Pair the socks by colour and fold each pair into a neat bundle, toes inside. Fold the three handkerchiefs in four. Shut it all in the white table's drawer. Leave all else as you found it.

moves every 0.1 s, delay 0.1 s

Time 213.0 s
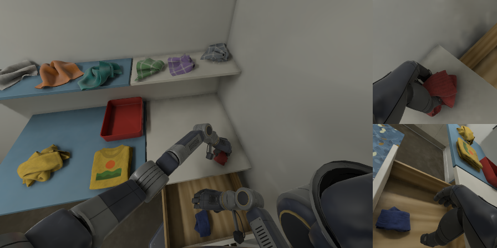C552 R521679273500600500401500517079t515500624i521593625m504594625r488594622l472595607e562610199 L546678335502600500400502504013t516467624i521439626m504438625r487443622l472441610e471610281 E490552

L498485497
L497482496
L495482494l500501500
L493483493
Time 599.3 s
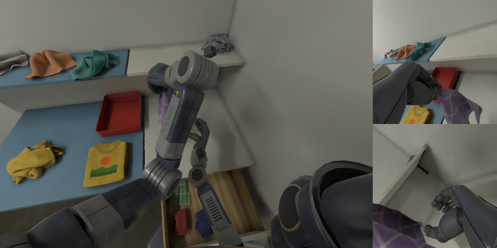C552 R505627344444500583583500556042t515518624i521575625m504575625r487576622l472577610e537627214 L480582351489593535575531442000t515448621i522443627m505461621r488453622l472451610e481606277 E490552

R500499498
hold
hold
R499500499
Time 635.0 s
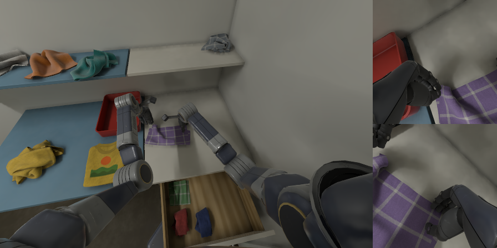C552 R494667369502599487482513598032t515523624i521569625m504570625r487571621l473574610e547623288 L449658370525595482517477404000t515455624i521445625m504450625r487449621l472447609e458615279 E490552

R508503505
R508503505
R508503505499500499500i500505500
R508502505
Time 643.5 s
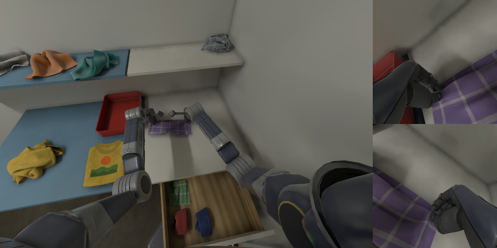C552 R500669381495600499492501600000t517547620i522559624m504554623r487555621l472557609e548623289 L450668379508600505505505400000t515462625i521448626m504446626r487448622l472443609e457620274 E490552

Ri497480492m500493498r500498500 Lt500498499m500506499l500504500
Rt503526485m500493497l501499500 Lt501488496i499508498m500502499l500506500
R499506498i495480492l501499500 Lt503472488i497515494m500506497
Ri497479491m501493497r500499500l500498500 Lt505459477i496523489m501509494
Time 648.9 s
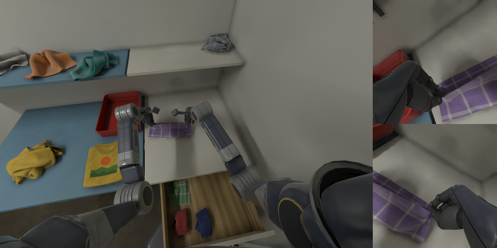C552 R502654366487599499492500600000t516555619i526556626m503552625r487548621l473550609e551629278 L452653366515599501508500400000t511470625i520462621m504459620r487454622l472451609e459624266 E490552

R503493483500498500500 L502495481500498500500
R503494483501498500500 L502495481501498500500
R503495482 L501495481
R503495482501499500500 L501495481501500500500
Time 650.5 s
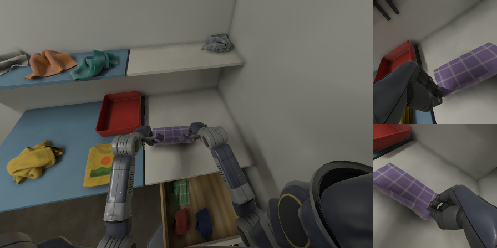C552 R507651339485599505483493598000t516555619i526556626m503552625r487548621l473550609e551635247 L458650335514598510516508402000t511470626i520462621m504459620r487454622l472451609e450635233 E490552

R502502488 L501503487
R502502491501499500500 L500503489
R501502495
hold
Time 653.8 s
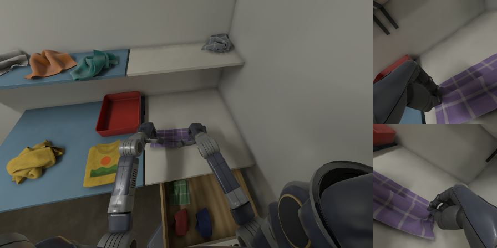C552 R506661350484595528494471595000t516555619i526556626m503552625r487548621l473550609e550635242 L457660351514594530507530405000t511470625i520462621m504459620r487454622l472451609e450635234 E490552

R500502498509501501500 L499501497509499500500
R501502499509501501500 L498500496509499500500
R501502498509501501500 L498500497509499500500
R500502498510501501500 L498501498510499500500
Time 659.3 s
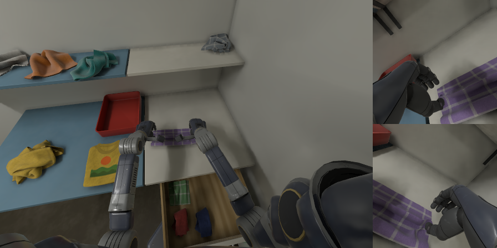C552 R507658355487596526495473596032t515524624i521570625m504570625r488571622l472572609e552635249 L456657352512595527509527404031t515476624i521430626m504430625r488429622l472428609e451635236 E490552

R499493497489499499500 L499494498489501500500
R499494498490499499500 L499495498489501499500
R499495498490499499500 L500496498490501499500
R500496498490499499500 L500497498491500500500
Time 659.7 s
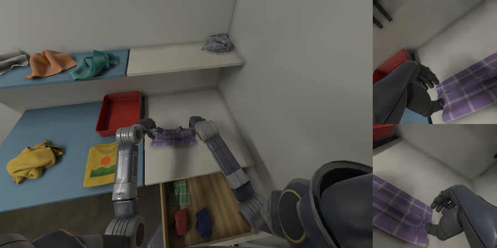C552 R506655354487599510493489599032t515524624i521570625m504570625r488571622l472572609e554634258 L456655351513598511507511401031t515476624i521430626m504430625r488429622l472428609e454633244 E490552

R500497499492500499500 L499497498492500500500
R499499499495500500500 L499498498494500499500
R499499499498500500500
R499499499499500500500 L499500499
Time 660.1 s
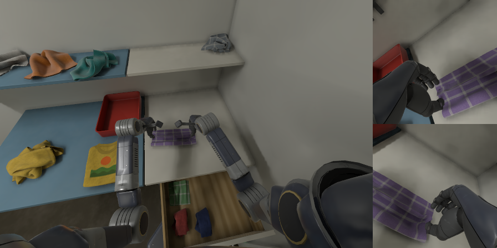C552 R506654353488599499493500600032t515524624i521570625m504570625r488571622l472572609e555633266 L456654350514599501507500400031t515476624i521430626m504430625r488429622l472428609e457631250 E490552

hold
R500500499
Rt500504500i500497500m500496500r500495500l500496500 Lt500497500i500505500m500504500r500505500l500505500
R500501497501500499500t500505500i500496500l500495500 L499501497501501500500t500496500r500506500
R499503495502500499500i500496500m500496500r500494500l500495500 L499503495502501501500i500506500m500505500r500506500l501505500
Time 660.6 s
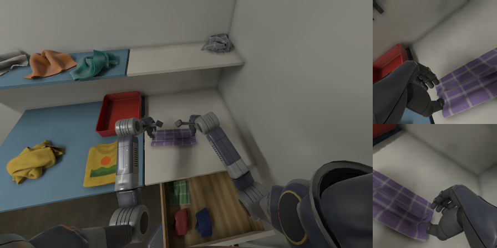C552 R507654353488599499493500600030t515524624i521569625m504569625r488570622l472572609e555633267 L456654350514599501507500400030t515476624i521431626m504431625r488430622l472429609e457631251 E490552

R499504494503500500500t500504500i500496500m500495500r500494500l500494500 L499504494503500501500t500497500i500506500m500505500r500506500l501505500
R499505493503500500500t500504500i500496500r500494500l500494500 L499505494503500501500t500497500i500506500m500505500r500506500l500505500
R499506493504500499500t500504500i500496500m500495500r500494500l500494500 L499506493503500501500t500497500i500506499m500505500r500506500l500504500
R499507494504500499500t500504500i500496500m500495500r500495500l501494500 L499507494504500501500t500497500i500505499m500505500r500505500l500504500
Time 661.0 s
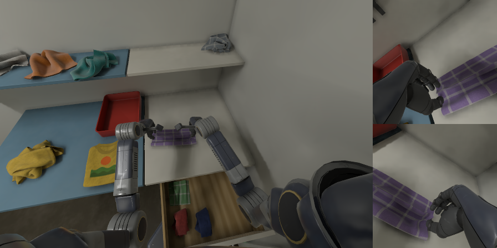C552 R507656352488599502493497600019t515530624i521564625m504563625r488562622l472564609e555634262 L456656349512599504507504400018t515471624i521439626m504437625r488438622l473436609e455633246 E490552

R499508494504501499500t500504500i500496500m500495500 L499508495504500501500t500496500i500503500m500505500l500504500
R499508495505501499500t500504500i500496500m500495500 L499508495504500501500t500496500
R499507497504500499500t499504500i500495500 L500508496504500501500t500496500
R499507498503500499500t500509497i500495498m500498499 L500508498503500501500t500496500
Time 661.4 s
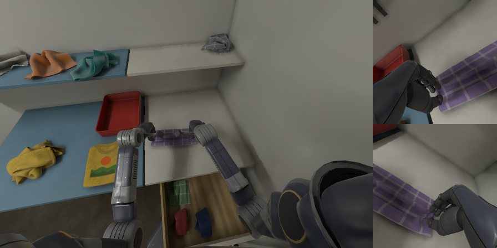C552 R506660350490599509493490599009t516535624i521559625m504558625r488557622l473558609e553635255 L456659347510599510507510401009t515467624i521443625m504443625r488443622l472441609e453634240 E490552

R499508499502500498500t500502500i500498500m500499500 L500509500502500501500t500498500
R499509500t501508497i500496499m500498499 L499509500501500501500t500494498i500504498m500502499
R499509500501500499500t502515494i499492497m500495498 L499509500501500501500t500498500i500501500m499500500
R499509500502500499500t500501500i500499500m500499500 L499508501501500501500t500494498i500503499m500501499
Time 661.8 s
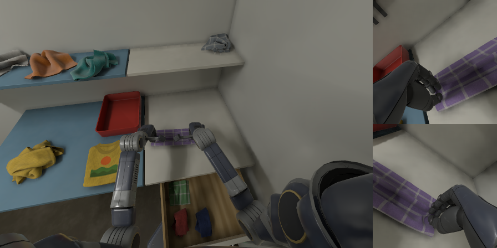C552 R506663350492599512493488599000t515540623i521555625m504555625r488557622l473558609e553635253 L456663347509599513506513401004t515463624i521445625m504444625r488443622l472441609e452635238 E490552

R499508500501500499500t499494502i500502501m500502501 L499508501t501488496i499506498m500503499r500506500l500506500
R499507501 L499507501t502482493i499510496m500505498
R499505501 L499506500t502486495i499508497
R499504500t500498501 L499504500t500507503i500497501m500497502r500496499l501497500
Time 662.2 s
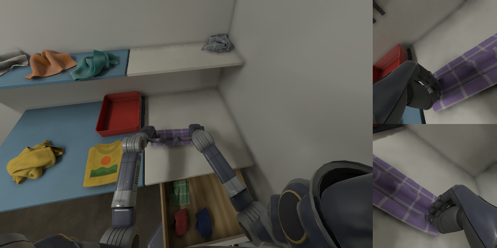C552 R506667351493599513493486599001t515539624i521555625m504555625r488557622l473558609e553635252 L456667348508599514506514401000t515456622i521447624m504447624r488447622l472446609e452635238 E490552

Lm500496502l500495500
L499500499
Lt500503501l500498500
R499501499
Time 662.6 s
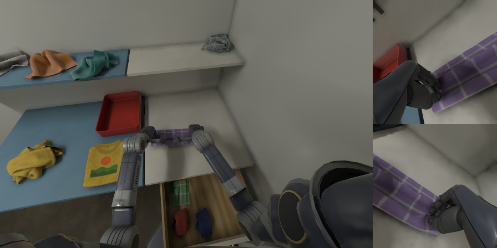C552 R506668351493599513493486599002t515538624i521556625m504555625r488557622l473558609e553635252 L456668348508599514506514401002t515461624i521444625m504444625r488444621l472442609e452635238 E490552

Rt501499500
hold
L500501499
R499502499 Lt500501500
hold
Rt501498501 L499501499
hold
Lt500502500
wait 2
R499497499 L499497499t500502501
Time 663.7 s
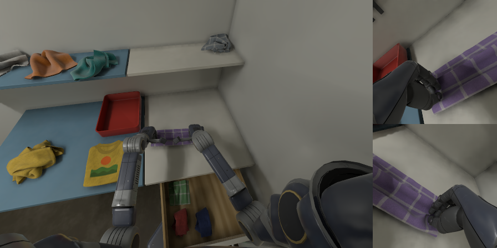C552 R506668351493599513493486599002t515538624i521556625m504555625r488557622l473558609e553635252 L456668348508599514506514401003t515462624i521444625m504444625r488443621l473442609e452635238 E490552

R499493498t501497501 L499492498
R499490498t500499500 L500489498t500500501
R500489498t499501500 L500488498t500499500
R500488498 L500489498
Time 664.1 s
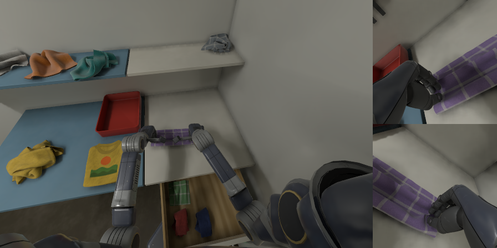C552 R506665351493599513493487599004t516536625i521556625m504555625r488557622l473558609e553635252 L456665348508599514506513401005t515464625i521444625m504444625r488443621l473442609e452635238 E490552

R500489498 L499490499
R499493499 L499494499
hold
hold
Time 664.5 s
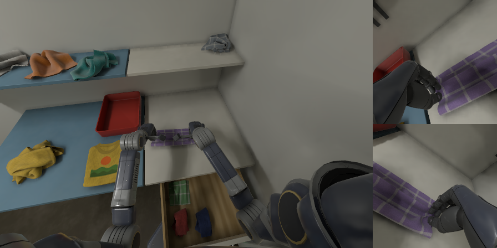C552 R506661351493599513493486599003t515538625i521556625m504555625r488557622l473558609e553635253 L456661348508599514506514401004t515463625i521444625m504444625r488443621l473442609e452635239 E490552

hold
R499500500t500492499i500508500m500508500r500507500l500507500 L499500500t500508500i500492500m500492500r500492500l500492500
R499500502499500500500t500489499i500512500m500512500r500509499 L499500502499500500500t500511500i500489500m500489500r500490500l501491500
R499500504498500500500t500490500r500509500l501507500 L499500504498499500500i500490500r500490500l500491500
R499500505497501500500r500506500l500507500 L500500505498499500500l500494500
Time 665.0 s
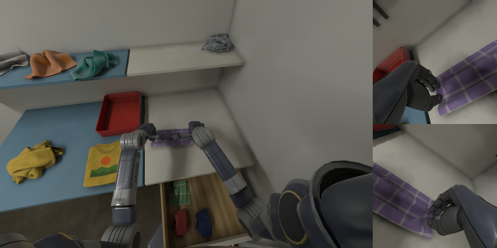C552 R506661351493599512493487599015t515532624i521562625m504562625r488562622l473563609e553635255 L456661348508599513506513401015t515468625i521438625m504438625r488437621l473436609e453634240 E490552

R499500505 L500500506498500500500
R498500504498500500500 L499500505497500499500
R498500503498500500500 L499500504
R499500503498500499500 L499500503499500500500
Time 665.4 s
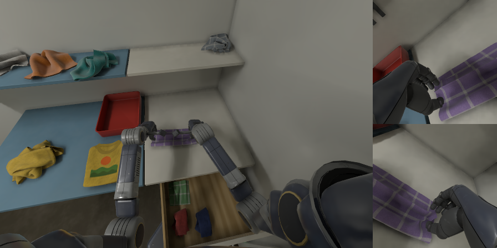C552 R506662353493599509494490599026t515527625i521567625m504567625r488568622l473569610e554634260 L456661351508599510507510401025t515473625i521433625m504433625r487432621l473430609e454633244 E490552

L499500501499500500500
hold
hold
hold
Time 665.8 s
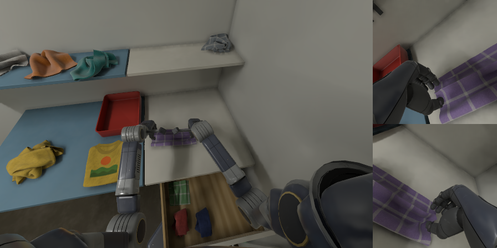C552 R506662355494600507494493600026t515526625i521567625m504567625r488568622l473570609e554634262 L456661352508599508507507401026t515474625i521433625m504433625r487432621l473430609e455633246 E490552

R499501499499500500500 L500501499
R499503498 L500504500499500500500
R500505498499500500500 L499506500498500500500
R500507498498500500500 L499506500498500501500
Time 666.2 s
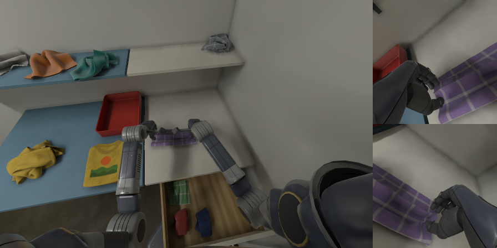C552 R506663354494600506494494600026t515526625i521567625m504567625r488568622l473570609e554634262 L456663352508599507507506400026t515474625i521433625m504433625r487432621l473430609e455633246 E490552

R500507498498500500500 L499507500498500501500
R499507498498500500500 L499507500498500500500
R499507499 L499507499
R499506499 L499506499
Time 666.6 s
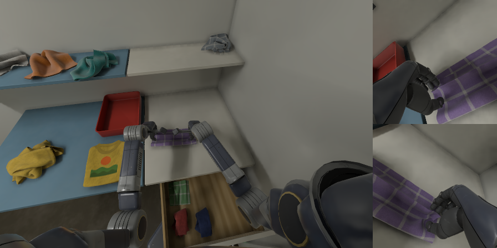C552 R506665354494600503494497600026t515526625i521567625m504567625r488568622l473570609e554634262 L456665353507600504507503400026t515474625i521433625m504433625r487432621l473430609e456632248 E490552

R500505499 L499505499
R500504499 L499505498
hold
R499501498
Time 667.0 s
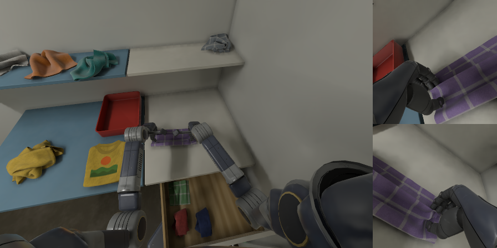C552 R506668354494600502494497600026t515526625i521567625m504567625r488568622l473570609e554634262 L456668353508600504507503400026t515473625i521433625m504433625r487432621l473430609e455632247 E490552

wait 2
R499501499m500500501
L500501499
Lt500501500
R499502499t500499499
Lt501501500
hold
R499502498
Rr500497500l500497500 Lt501501500m500499500
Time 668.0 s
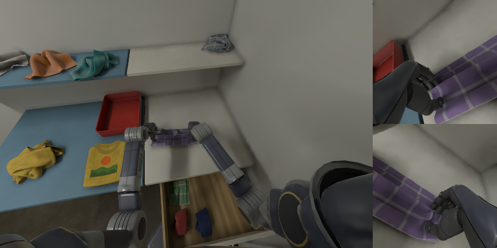C552 R506668354494600503494497600027t515526624i521568625m504566625r488568622l473570609e554634262 L456668353507600503507503400025t515473624i521433625m504433625r487432621l473430609e455632248 E490552

Rt501505499i500497499m500498499r500494500l500494500
Rt501510498i500494499m500497499r500494500
Rt501514497i500493498m500496499 Lt501501500
Ri500494499l500498500
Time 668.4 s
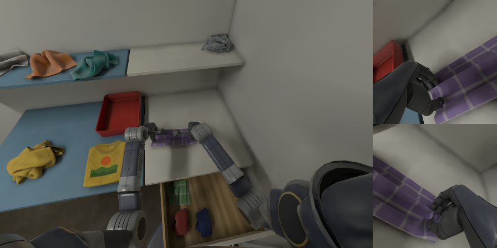C552 R506668354494600503494497600018t516532623i521564625m504564624r488563622l473565610e554634262 L456668353507600503507503400026t515474624i521433625m504433625r487432621l473430609e455632248 E490552

Rt500504499i500497499m500498500r500498500l500498500
Rt500498501i500500501r500498500l500498500
Rt500495502m500500501r500497500l500498500
Rt500495502i500501501l500498500
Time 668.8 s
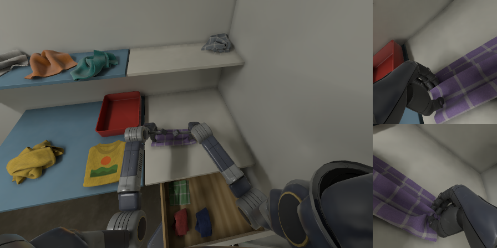C552 R506668354494600503494497600010t516537622i521561624m504562624r488560622l473562610e554634262 L456668353507600503507503400026t515474624i521433625m504433625r487432621l473430609e455632248 E490552

Rm500500501r500498500l500498500 Lt500501501m501500500
Rt500497501l500498500
Rr500499500
Rt500497501r500499500 L499501499
Li500489500m499490500r500490500l500490500
Li500483501m499487501r501484502l503492500
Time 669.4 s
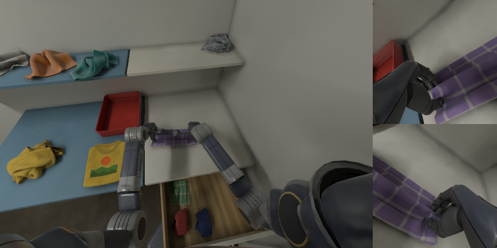C552 R506668354494600503494497600014t516533623i521562625m504561624r488558622l472559609e554634262 L456668353507600503507503400026t515474625i521433625m505433625r487432621l473430609e455632248 E490552

Rm500500501 Li500483501m500486501r500483502l503492500
Li500483499m500486500r500483500l502495500
Rl500499500 Li500488499m500486500r500487498l500495500
Rr500499500 Lm500488499l499495500
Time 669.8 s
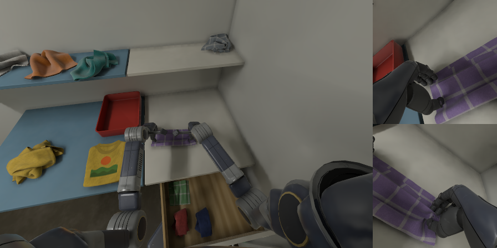C552 R506668354494600503494497600015t516532624i521562625m504561625r488557622l472559609e554634262 L456668353508600503507503400043t515474625i521413626m504417626r488413623l475420609e455632248 E490552

Ll499495500
Ll499496500
Ll499495499
Ll499495499
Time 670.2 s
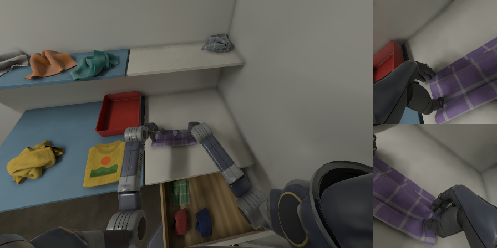C552 R506668354494600503494497600015t516532624i521562625m504561625r488556622l472558609e554634262 L456668353508600503507503400053t515474625i521406625m504406625r488405621l474413609e455632248 E490552

Ll499495499
Ll499496499
Ll499496498
Ri500510500m500509500r500509500l500509500
Ri499512501m500511500r501509500l500516501
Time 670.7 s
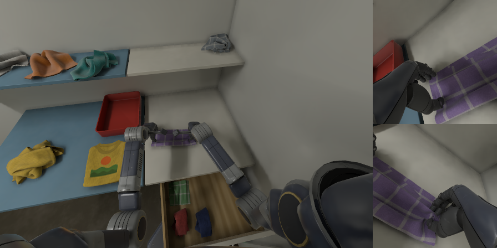C552 R506668354494600503494497600015t516532624i521562625m504561625r488556622l472559609e554634262 L456668353508600503507503400053t515474625i521406625m504405625r488405621l472406608e455632248 E490552

Ri499517502m500515503r501515503l500516501
Ri500517501m500517503r501517503l502516499
Ri500515501m500517503r500517502l503516498
Ri500512500m500517502r500518501l502516497
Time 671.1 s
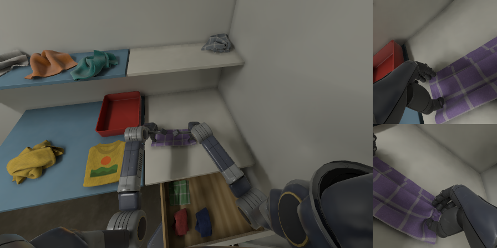C552 R506668354494600503494497600030t516531624i520580627m504573626r489572624l473576610e554634262 L456668353508600503507503400053t515474625i521406625m504405625r488405621l473407608e455632248 E490552

Ri500508500m500516501r499517499l500511497
Ri500507499m500515499r499515498l499509497
Ri500506499m500515498r499513497l499507498
Ri500505499m500512498r499509498l499504499
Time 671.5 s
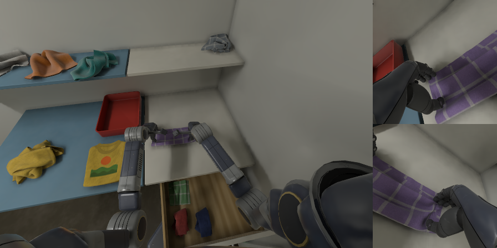C552 R506668354494600503494497600048t515531624i520594626m504593626r488596623l474595606e554634262 L456668353508600503507503400053t515474625i521406625m504405625r488405621l473407608e455632248 E490552

Ri500503500l499504499
Ri500502500r500502499l499504498
Ri500502500
R500500499i500504499
R500496499
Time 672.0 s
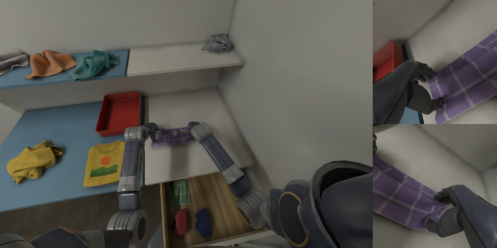C552 R506668354494600502494497600055t515531624i521599626m504603625r487603622l473600605e554634262 L456668353508600503507503400053t515474625i521406625m504405625r488405621l473407608e455632248 E490552

R499491500
R499488500
R499488500
R499488502
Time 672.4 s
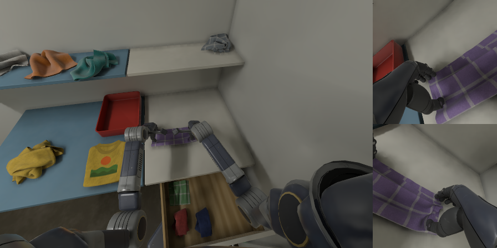C552 R506665354494600502494497600057t516530624i521602625m504603625r487603621l472600605e554634263 L456668353508600503507503400053t515474625i521406625m504405625r488405621l473407608e455632248 E490552

R499489502500499500500
R499494501
hold
hold
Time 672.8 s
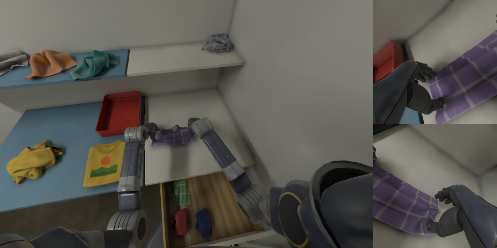C552 R506661355493600502493497600057t516530624i521602625m504603625r487603621l472600605e554633265 L456668353508600503507503400053t515474625i521406625m504405625r488405621l473407608e455632248 E490552

Rt499497500i500499500m500498500r500499500l500499501
R498500501501499500500i500489500m500490500r500490500l500492504
R497500503501498500500i500487500m500487500r500487500l500490504
R497500503501498500500i500488500m500487500r500488500
R497500503501498500500t500499500i501488500m500488500r500488500l500490502
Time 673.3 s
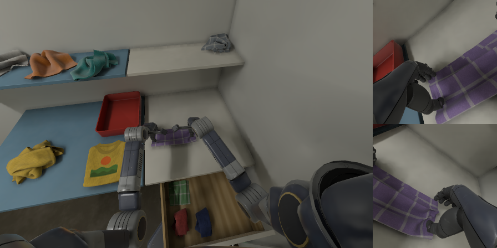C552 R505661356493600503491497600051t515528624i520592625m504594625r487594621l472594608e554633266 L456668353508600503507503400053t515474625i521406625m504405625r488404621l473407608e455632248 E490552

R497500504501497500500i501487500m500488500r500488500l500486501
R497500504t500495500i500488500m500488500r500488500l500487500
Ri500488500m500488500r500488500l500490500
R499499499500499500500i500489500m500489500r500488500
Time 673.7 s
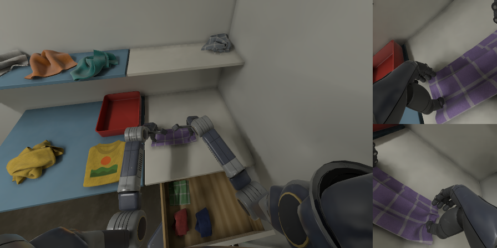C552 R504661358493600504488496599037t515526624i521577625m504579625r488579621l472578609e555632268 L456668353508600503507503400053t515474625i521406625m504405625r488404621l473407608e455632248 E490552

Rt501503500i500499500m500501500r500495500
R499500499t502519495i500495498m500499499r500498500l500498500
Rt500503500i500498500m500496500r500498500l500496500
Rt500505499i500494499m500496500
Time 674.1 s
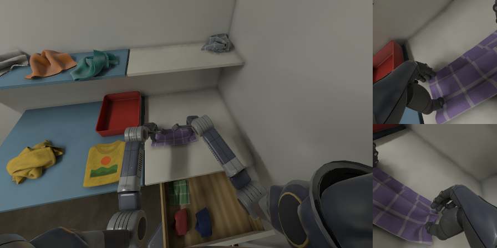C552 R504661358493600504487496599032t515525624i521570625m504572625r488570621l472573610e555632268 L456668353508600503507503400053t515474625i521406625m504405625r488405621l472407608e455632248 E490552

Rt501515495i499488498m500493499
Rt500498501i500501500m499500500 L499500499t500505500i500504500m500504500r500505500l500505502
Rt501508498i500496499m500496499 L499495499i500512500m500512500r500513500l500513502
Rt499486504i500507502m500501501 L498489499i500512500m500512500r500513500
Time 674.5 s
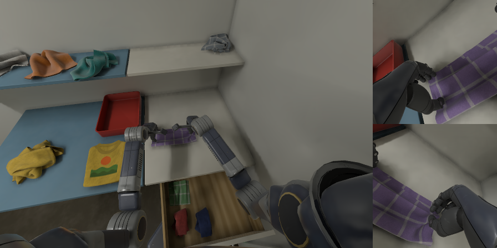C552 R504661358493600503487496599008t516540621i521560623m504566624r488568621l472570610e555632268 L456668353508600503507503400053t515474625i521406625m504406625r488405621l472407608e455632248 E490552

Rm500500501 L498484499500501500500i500512500m500512500r500513500l500510500
R499499498501501499500 L498482498500503500500i500511500m500512500r500511500l500502499
R499500499501502499500 L497483497501508500500t501487497i500506500m500503500r500504500
R498500499501503499500t500499500 L496485495501513500500t500501500m500502500r500502500l500502500
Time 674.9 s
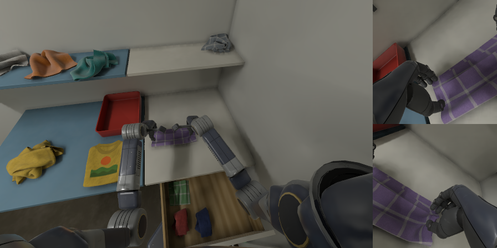C552 R504661358493600504487496599023t515529624i521566625m504567625r488568621l472570610e555632268 L455663352507600503506503400044t515479625i521420625m504420625r488420621l473421610e456632249 E490552

R498499499501504499500 L495487492500515500500t500495499i500504500m500502500r500502500l500504500
R497499499501504499500 L495489491500516500500t500507501i500502500m500504500
R497500500500504499500 L495490489500516500500
R497500499500504499500 L495490489500515500500
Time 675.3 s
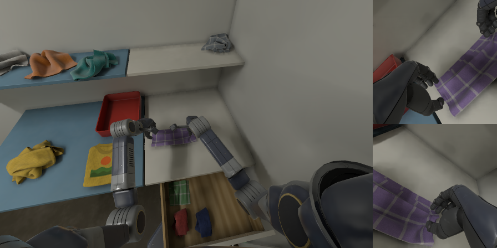C552 R503661358495600506493494600025t515527624i521567625m504567625r488568621l472570610e554632268 L454656350508600502483503402033t515474624i521427625m504426625r488425621l473424609e454632251 E490552

R498500499501504499500 L494491489500515500500
R498500499501503499500 L494491489500515500500
R497500498501503500500 L494491490501515501500
R497500498501504500500 L494491491501515501500
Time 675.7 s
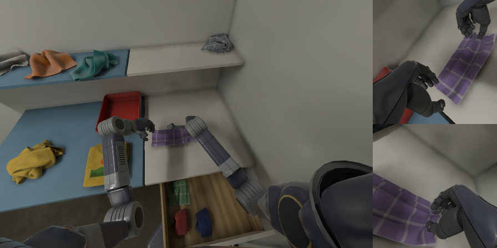C552 R503661358497600506498494600025t515527624i521567625m504567625r488568621l472570610e553632269 L452652346507600501463503407037t515479624i521427625m504427625r488426621l473425609e452631253 E490552

R498501498500505499500 L494491491501514501500
R498502499500505499500 L493491492501514502500
R498503498500504500500 L493491492501515502500
R499503498501504500500 L495493492501515502500
